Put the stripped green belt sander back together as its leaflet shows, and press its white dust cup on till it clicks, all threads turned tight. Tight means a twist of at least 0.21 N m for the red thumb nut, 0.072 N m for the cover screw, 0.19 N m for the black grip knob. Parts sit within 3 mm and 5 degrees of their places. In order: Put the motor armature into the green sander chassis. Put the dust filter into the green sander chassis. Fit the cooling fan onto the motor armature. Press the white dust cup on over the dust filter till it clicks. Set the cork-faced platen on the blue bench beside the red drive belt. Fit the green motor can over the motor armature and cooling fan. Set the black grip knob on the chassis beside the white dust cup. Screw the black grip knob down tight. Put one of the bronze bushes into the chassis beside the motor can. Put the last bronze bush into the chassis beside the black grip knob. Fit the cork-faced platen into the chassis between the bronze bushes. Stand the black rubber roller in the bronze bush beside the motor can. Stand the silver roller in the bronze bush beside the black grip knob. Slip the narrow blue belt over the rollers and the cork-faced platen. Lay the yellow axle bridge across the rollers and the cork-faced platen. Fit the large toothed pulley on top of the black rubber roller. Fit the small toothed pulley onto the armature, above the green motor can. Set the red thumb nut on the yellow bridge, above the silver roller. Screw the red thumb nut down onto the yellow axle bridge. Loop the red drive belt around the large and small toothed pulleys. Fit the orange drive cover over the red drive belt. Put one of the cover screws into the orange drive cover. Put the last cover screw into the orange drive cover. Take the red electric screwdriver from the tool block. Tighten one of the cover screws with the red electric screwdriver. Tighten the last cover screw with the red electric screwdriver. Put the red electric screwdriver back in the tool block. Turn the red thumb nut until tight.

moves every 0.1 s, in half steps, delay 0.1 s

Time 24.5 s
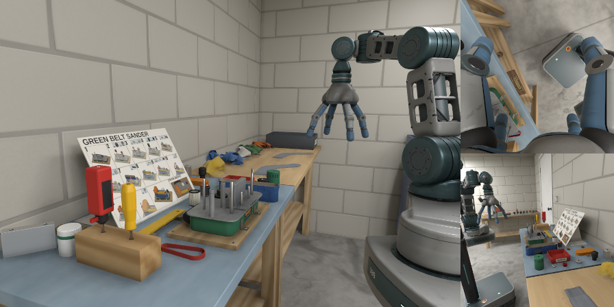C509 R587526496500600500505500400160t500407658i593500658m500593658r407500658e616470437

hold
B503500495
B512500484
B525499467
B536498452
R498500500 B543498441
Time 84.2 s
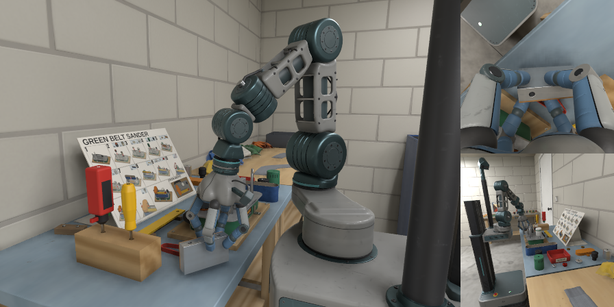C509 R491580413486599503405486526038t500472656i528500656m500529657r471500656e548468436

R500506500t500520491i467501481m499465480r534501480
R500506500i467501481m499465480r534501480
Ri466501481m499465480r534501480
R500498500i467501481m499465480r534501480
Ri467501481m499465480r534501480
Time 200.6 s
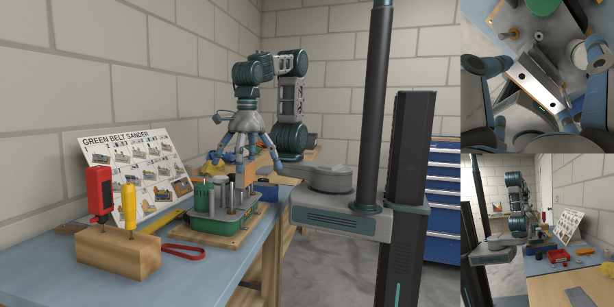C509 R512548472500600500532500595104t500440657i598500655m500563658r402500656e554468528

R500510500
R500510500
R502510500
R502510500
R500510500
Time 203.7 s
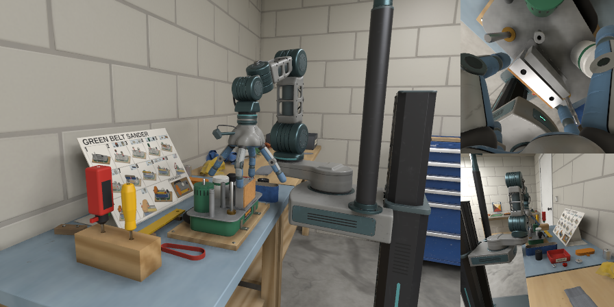C509 R512555472500600500532500595112t500435657i615500645m500566658r386500647e553468527

R498476500r491500493
R498488500
Ri502500498
hold
hold
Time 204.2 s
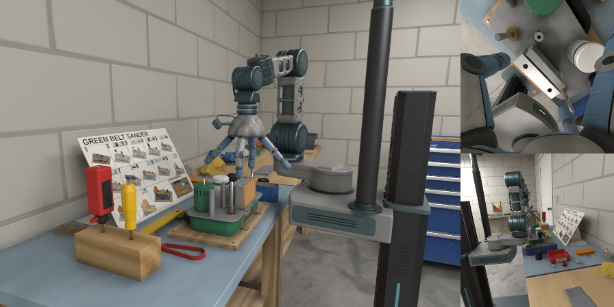C509 R511551472500600500532500595112t500435657i624500639m500566658r376500639e554468527

Rt500498501i499500501m500501501r501500501
Rt500491502i492500507m500508502r508500507
Rt500483502i481500514m500518502r519500514
Rt500477499i474500516m500524499r526500516
Rt500482498i477500513m500520498r523500513
Rt500489498i485500507
Rr507500503
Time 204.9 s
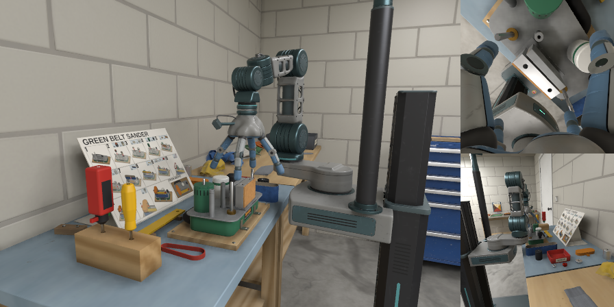C509 R511551472500600500532500595160t500409658i598500656m500590658r402500656e554468527

hold
hold
R502484507
R504470517500498500500t500506500i493500500m500494500r506500500
R510474537500492500500t500512500i487500500m500488500r512500500
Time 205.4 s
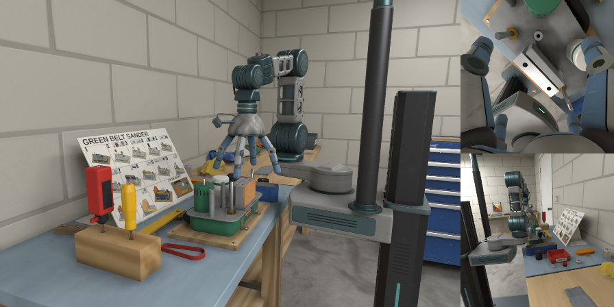C509 R512548473500600500532500595160t500408657i592500657m500592658r408500658e555468529

R517486558500488500500t500512500i488500500m500488500r512500500
R524496582500482500500t500511500i488500500m500489500r511500500
R528504599500478500500t500512500i488500500m500489500r511500500
R530508608500478498500t500512500i488500500m500489500r511500500
R532508608500478498500t500511500i489500500m500489500r511500500
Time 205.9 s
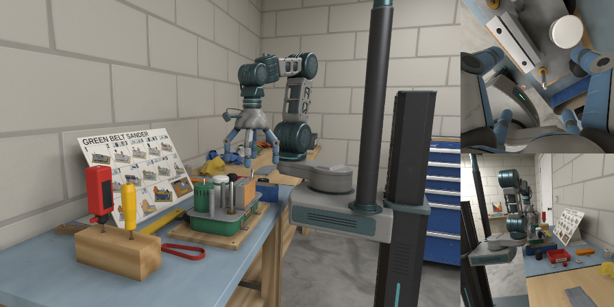C509 R518547495500600499516501599127t500428658i573500658m500574658r425500658e570470544

R532508608502478500500t500512500i489500500m500489500r511500500
R532510608502478500500t500512500i488500500m500489500r511500500
R530516608502478499500t500512500i488500500m500489500r511500500e579506513
R528524605500478498500t500512500i488500500m500489500r511500500e575500495
R529530604500478500500t500512500i488500500m500489500r511500500e565500485
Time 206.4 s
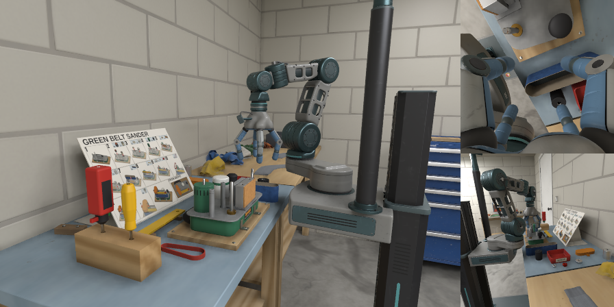C509 R527552526500600499493501600090t500448658i555500658m500557658r443500658e592472549

R529532604502478500500t500512500i488500500m500488500r512500500e552498480
R528532599502478500500t500511500i488500500m500488500r512500500e536490478
R525532592502480500500t500506500i494500500m500488500r512500500e519486480
R521532577502484500500t500503500i494500500m500494500r506500500e508488485
R515530559502488500500i496500500m500494500r506500500e498492491
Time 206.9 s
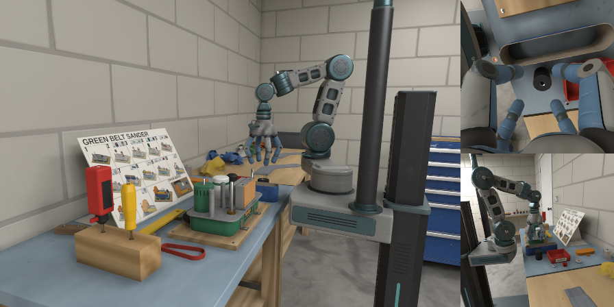C509 R534561550500600499476501597064t500460658i542500658m500543658r457500658e601470544

R508526537502492500500t500505499i492500498m500494498r506500498e495494497
R505520522t500501500i498500500m500497500r503500500
R502512509502498500500m500499500r501500500
Rt500498500
R500500500
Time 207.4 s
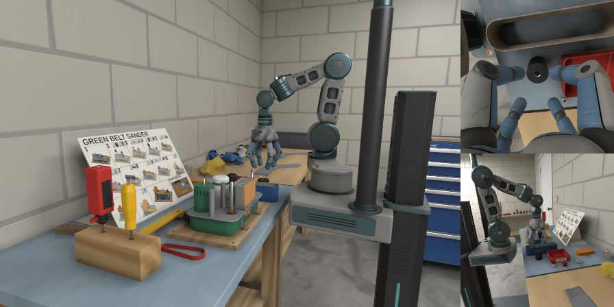C509 R535564554500600500472500596059t500461657i539500658m500539658r461500658e599469543

hold
R500504500
R500526502
R500550502
R500562502
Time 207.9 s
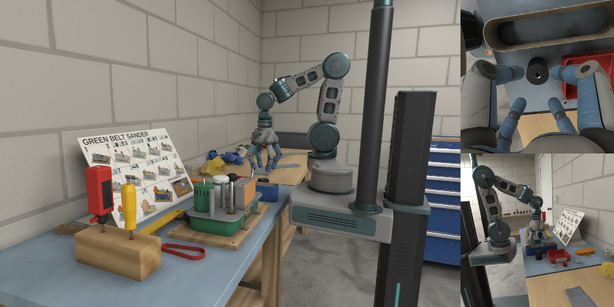C509 R535570555500600500473500596060t500461657i539500658m500539658r461500658e596469544

R500560500
R500546500500500502500
R500530500
R500514500
hold
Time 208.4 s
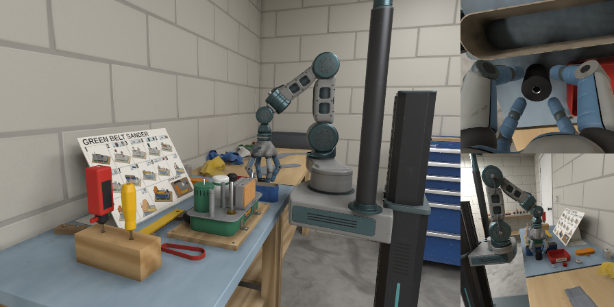C509 R535580555500600500473500596060t500461657i539500658m500539658r461500658e589468545

hold
Rt500504500i494500500m500495500r505500500
hold
Rt500504500m500495500r505500500
Rt500504500i494500500m500495500r505500500
Rt500504500i494500500m500495500r505500500
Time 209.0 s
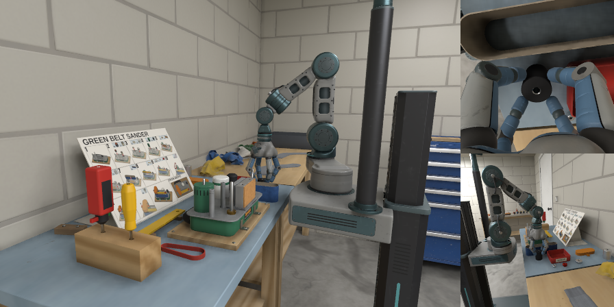C509 R535580555500600500473500596050t500465657i533500658m500534658r466500658e589468545

Rt500504500m500495500r505500500
Rt500504500i494500500m500495500r505500500
Rt500499500i500500499m500495500r501500500
Rt500501500i497500499m500498499r503500499
Rt500510496i483500493m500485493r516500493
Rt500520491i470500485m500472485r529500485
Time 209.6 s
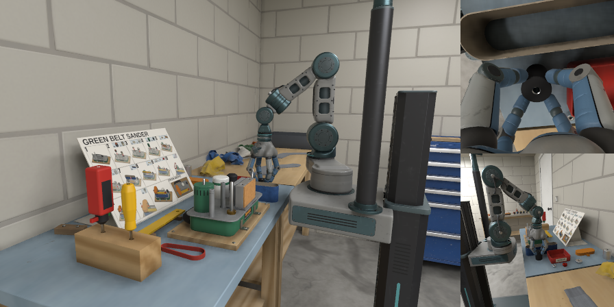C509 R535580555500600500473500596040t500469657i529500658m500528657r470500657e589468545

Rt500525488i462500478m500464479r537500479
hold
Rt500523489
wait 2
R500478500
R500456500
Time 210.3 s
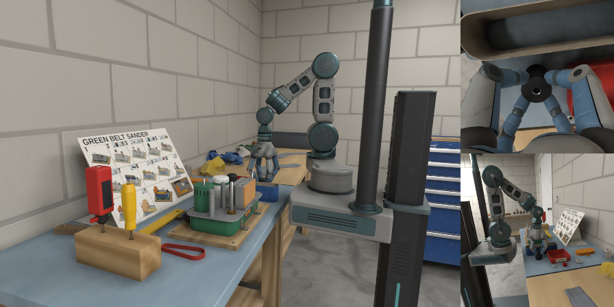C509 R535579555500600500473500596038t500470656i528500657m500527657r471500657e590468545

R500432498
R498418493500498500500
R493422480500492498500
R487436462500484498500
R478446437500474498500
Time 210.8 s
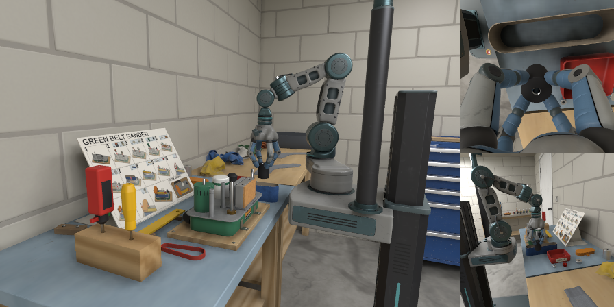C509 R533559549500600500465500594038t500470656i528500657m500527657r471500657e601469544

R473452417500466500500e487496513
R469454406498464500500
R470454402498464500500
R465454405500462500500
R465454405500462500500
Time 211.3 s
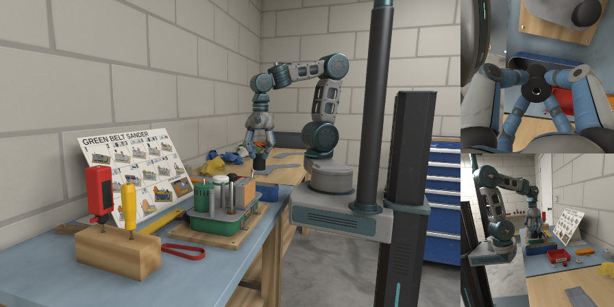C509 R525548527500600501439499579038t500470656i528500657m500527657r471500657e593469547

R469454404498462500500
R469456404498462500500
R468466402500462500500
R467476399500460500500
R467486399498460500500
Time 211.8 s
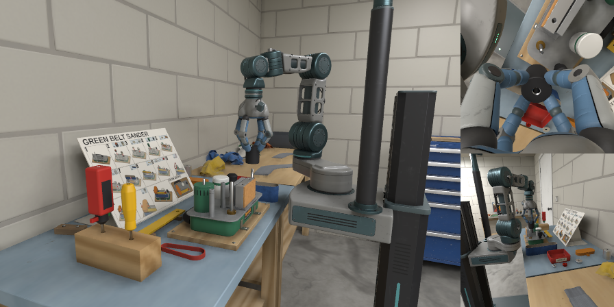C509 R517538501500600501415499553038t500470656i528500657m500527657r471500657e575468543

R467490399498460500500
R467492399500460500500
R465494397500460500500
R465494399498460500500
R466494401498460501500
